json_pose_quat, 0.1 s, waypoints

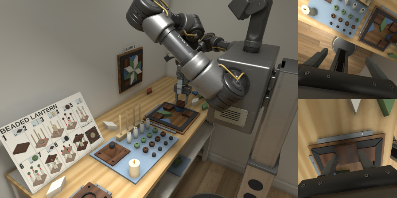R 437 -285 74, 0 -1 -100, -100 -6 0, 58. L 299 59 353, 0 0 -100, 18 -98 0, 110. Base. Camera -61 939 779, 47 -75 -47, -84 -54 3
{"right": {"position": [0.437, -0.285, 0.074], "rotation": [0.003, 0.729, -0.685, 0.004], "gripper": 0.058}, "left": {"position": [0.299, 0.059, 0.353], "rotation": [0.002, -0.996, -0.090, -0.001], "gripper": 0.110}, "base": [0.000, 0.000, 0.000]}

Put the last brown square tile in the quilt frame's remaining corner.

{"right": {"position": [0.386, -0.148, 0.074], "rotation": [0.002, 0.728, -0.686, 0.003], "gripper": 0.048}, "left": {"rotation": [0.002, -0.996, -0.088, 0.000]}}
